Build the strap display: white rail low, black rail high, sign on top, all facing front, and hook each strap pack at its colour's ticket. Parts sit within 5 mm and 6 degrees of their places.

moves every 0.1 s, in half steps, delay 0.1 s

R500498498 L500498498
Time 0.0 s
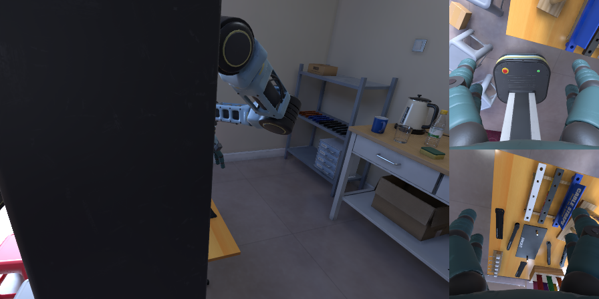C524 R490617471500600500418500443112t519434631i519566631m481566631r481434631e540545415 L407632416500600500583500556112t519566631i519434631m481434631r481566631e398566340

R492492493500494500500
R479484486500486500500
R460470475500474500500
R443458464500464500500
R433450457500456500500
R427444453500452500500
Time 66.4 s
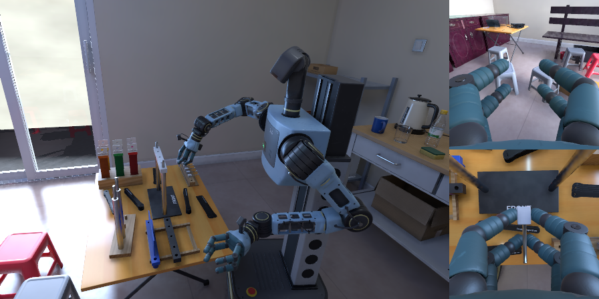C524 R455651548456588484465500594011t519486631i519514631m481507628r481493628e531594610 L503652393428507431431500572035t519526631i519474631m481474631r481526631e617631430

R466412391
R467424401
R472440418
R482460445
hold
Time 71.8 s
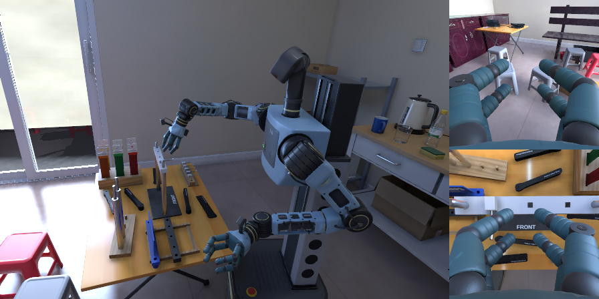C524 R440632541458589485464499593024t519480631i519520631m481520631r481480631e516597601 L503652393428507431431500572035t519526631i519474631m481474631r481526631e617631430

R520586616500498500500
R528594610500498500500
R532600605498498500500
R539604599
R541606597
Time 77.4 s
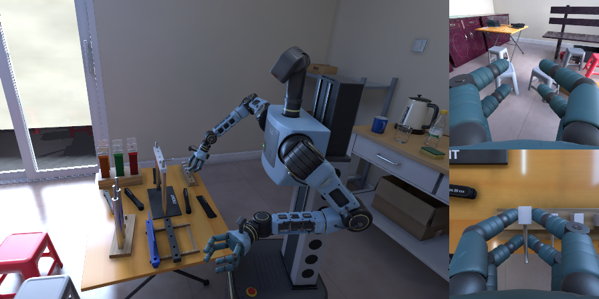C524 R463686595456588483464500593011t519488631i519515631m481506628r481493628e545589614 L503652393428507431431500572035t519526631i519474631m481474631r481526631e617631430

R453390402t500513495i500479491m500490495r500510495
R454392396498500498500t500514494i500477490m500488494r500512494
R456390392t500515493i500475488m500486492r500514492
R460388393t500516493i500475487m500486492
R464386391500500500500t500513494i500479489m500489494r500511494
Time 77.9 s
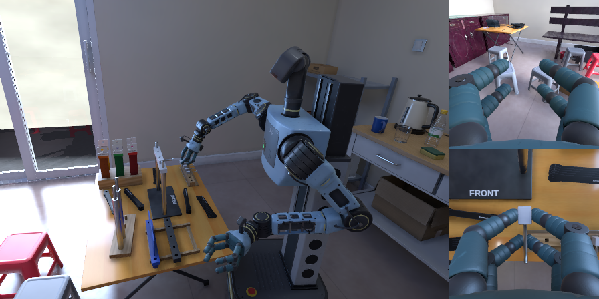C524 R454665576457589482463501593010t519488631i519514631m481505627r481494627e544587614 L503652393428507431431500572035t519526631i519474631m481474631r481526631e617631430

R466386391t500514494i500477489m500488494r500512494e451522486
R466388391t500515493i500476488m500487493r500513493
R464392387500500502500
R462400387t500512494i500480490m500490495r500510495
R464414395500502502500t500508497i500487495m500497499r500503499
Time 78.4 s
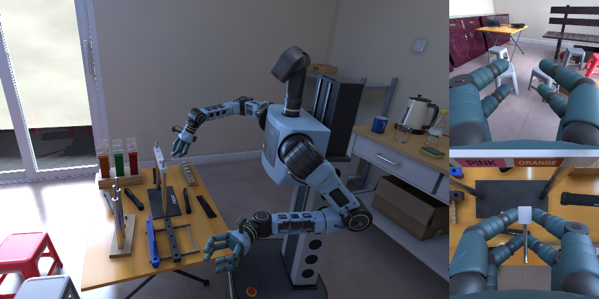C524 R447643554457589482463501593010t519488630i519514631m481505628r481494627e531594609 L503652393428507431431500572035t519526631i519474631m481474631r481526631e617631430

R469432409500502502500t500506498i500489496m500499500r500501500
R479454438t500507498i500488495m500498499r500502499
R489474465
hold
R500496496500500502500
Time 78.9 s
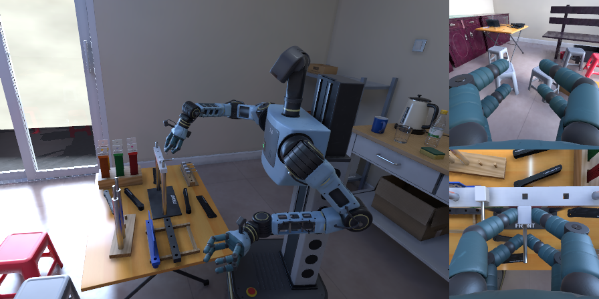C524 R442634542456588483464500593011t519487631i519514631m481507628r481493628e521597604 L503652393428507431431500572035t519526631i519474631m481474631r481526631e617631430

hold
Ri500489496m500498499r500502499
R500500498
R486500495
R473502490502500498500
R461504487502502498500
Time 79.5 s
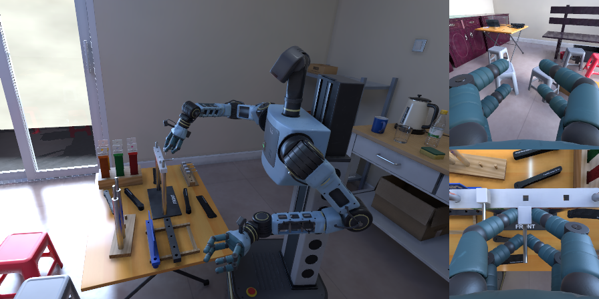C524 R441634542456588483464500593011t519487631i519514631m481507628r481493628e519598603 L503652393428507431431500572035t519526631i519474631m481474631r481526631e617631430

R459504485504502498500
R469502488
R482502493i500487494m500496498r500504498
R494502498t500507497i500489495m500499499r500501499
R498506500i500489496
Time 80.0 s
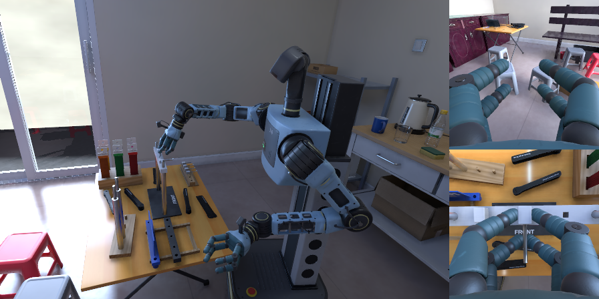C524 R435635540457589485465499594011t519487631i519514631m481507628r481493628e514599599 L503652393428507431431500572035t519526631i519474631m481474631r481526631e617631430

R500512500
R502516498i500488495m500497499r500503499
R502512498t500508497i500486494m500496498r500504498
hold
hold
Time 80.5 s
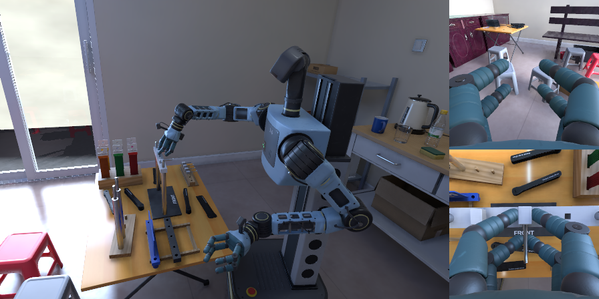C524 R435637540457589485465499594011t519488631i519515631m481507628r481493628e514600598 L503652393428507431431500572035t519526631i519474631m481474631r481526631e617631430

hold
R502506500
R502514500
R502520500
R502520500
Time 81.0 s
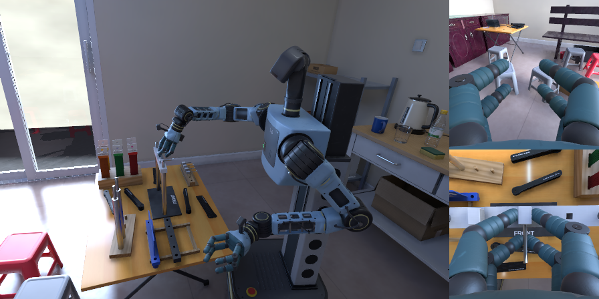C524 R435639540457589485465499594011t519488631i519515631m481506627r481493627e515601599 L503652393428507431431500572035t519526631i519474631m481474631r481526631e617631430

R502514498
hold
hold
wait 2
Rt500504498i500493497m500498499r500502499
Rt499500500i500500501m500499500r500499500
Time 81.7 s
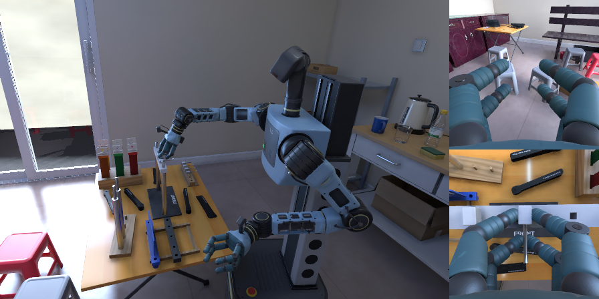C524 R435641540457589485465499594011t519488631i519515631m481506627r481493627e515601599 L503652393428507431431500572035t519526631i519474631m481474631r481526631e617631430

Rt500498500i500502500m500502500r500498500
Rt500496500i500504500m500504500r500496500
Rt500494500i500506500m500507501r500494501
Rt500493500i500506500m500509502r500492502
R500500500t500494501i500506501m500508503r500492503
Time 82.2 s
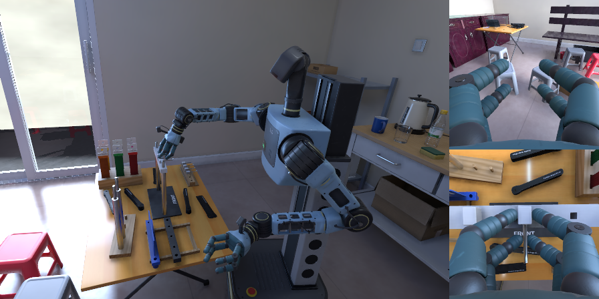C524 R435641540457589485465499594019t519483630i519518631m481511628r481489628e515601599 L503652393428507431431500572035t519526631i519474631m481474631r481526631e617631430

Rt500495501i500505500m500507502r500493502
R500488500t500496501i500504500
R502468500m500503501r500497501
R502446502i500498501
R502428506t500502500i500497500
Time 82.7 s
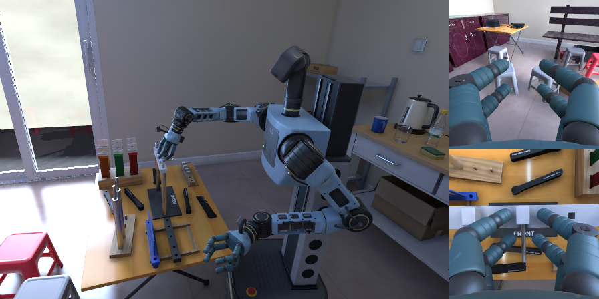C524 R435639540457589485465499594031t519477631i519524631m481519631r481481631e515600599 L503652393428507431431500572035t519526631i519474631m481474631r481526631e617631430

R502430524t500503500
R500446548i500498500
R504474579498500500500
R508508605496498500500
R517540622
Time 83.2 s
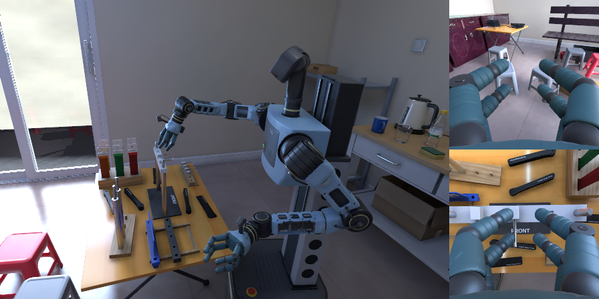C524 R435629547457589484465499594025t519480631i519521631m481520631r481480631e519596603 L503652393428507431431500572035t519526631i519474631m481474631r481526631e617631430

R525568624
R533590617
R540602609500498500500
R545608602
R549612600
